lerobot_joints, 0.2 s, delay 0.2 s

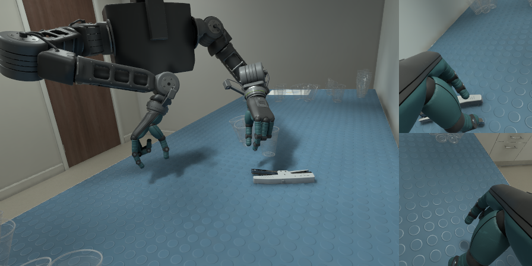R joints 82 35 -110 120 -118 103 12, 407 -155 79, 27 13 -96, -10 -98 -16, 39, tips 15 9 125, 15 83 125, 6 44 74, -10 40 66. L joints 18 31 -31 116 28 -70 34, 517 114 95, 1 -22 -98, -98 20 -6, 17, tips 15 -23 124, 16 -66 126, 6 -44 74, -10 -40 66. Torso joints 344. Base. Camera 1071 -292 365, -87 38 -31, 42 90 -9
{"right_j1.pos": 82.3, "right_j2.pos": 34.6, "right_j3.pos": -109.5, "right_j4.pos": 120.5, "right_j5.pos": -117.6, "right_j6.pos": 102.7, "right_j7.pos": 11.7, "right_grip.pos": 41, "right_thumb_x.pos": 15.2, "right_thumb_y.pos": 9.4, "right_thumb_z.pos": 124.6, "right_index_x.pos": 15.2, "right_index_y.pos": 83.3, "right_index_z.pos": 125.4, "right_middle_x.pos": 6.4, "right_middle_y.pos": 43.8, "right_middle_z.pos": 73.6, "right_ring_x.pos": -9.8, "right_ring_y.pos": 40.0, "right_ring_z.pos": 66.1, "left_j1.pos": 17.8, "left_j2.pos": 31.2, "left_j3.pos": -31.2, "left_j4.pos": 115.5, "left_j5.pos": 27.7, "left_j6.pos": -70.4, "left_j7.pos": 33.9, "left_grip.pos": 17, "left_thumb_x.pos": 15.3, "left_thumb_y.pos": -23.4, "left_thumb_z.pos": 124.4, "left_index_x.pos": 15.6, "left_index_y.pos": -66.4, "left_index_z.pos": 125.5, "left_middle_x.pos": 6.0, "left_middle_y.pos": -43.7, "left_middle_z.pos": 74.0, "left_ring_x.pos": -10.2, "left_ring_y.pos": -40.4, "left_ring_z.pos": 65.9, "t1.pos": 344.0, "forward.pos": 0.0, "left.pos": 0.0, "turn_left.pos": 0.0}

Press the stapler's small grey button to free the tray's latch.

{"right_j1.pos": 83.9, "right_j2.pos": 20.8, "right_j3.pos": -109.4, "right_j4.pos": 109.4, "right_j5.pos": -122.9, "right_j6.pos": 98.6, "right_j7.pos": 0.8, "right_grip.pos": 41, "right_thumb_x.pos": 15.3, "right_thumb_y.pos": 8.6, "right_thumb_z.pos": 124.5, "right_index_x.pos": 15.1, "right_index_y.pos": 84.1, "right_index_z.pos": 125.4, "right_middle_x.pos": 6.5, "right_middle_y.pos": 43.9, "right_middle_z.pos": 74.4, "right_ring_x.pos": -9.8, "right_ring_y.pos": 39.9, "right_ring_z.pos": 66.3, "left_j1.pos": 20.3, "left_j2.pos": 34.6, "left_j3.pos": -26.1, "left_j4.pos": 106.9, "left_j5.pos": 42.7, "left_j6.pos": -65.1, "left_j7.pos": 24.0, "left_grip.pos": 4, "left_thumb_x.pos": 15.7, "left_thumb_y.pos": -36.5, "left_thumb_z.pos": 121.6, "left_index_x.pos": 16.6, "left_index_y.pos": -54.3, "left_index_z.pos": 122.3, "left_middle_x.pos": 6.0, "left_middle_y.pos": -43.8, "left_middle_z.pos": 72.5, "left_ring_x.pos": -10.2, "left_ring_y.pos": -40.4, "left_ring_z.pos": 64.9, "t1.pos": 345.2, "forward.pos": -0.1, "left.pos": 0.2, "turn_left.pos": 0.0}
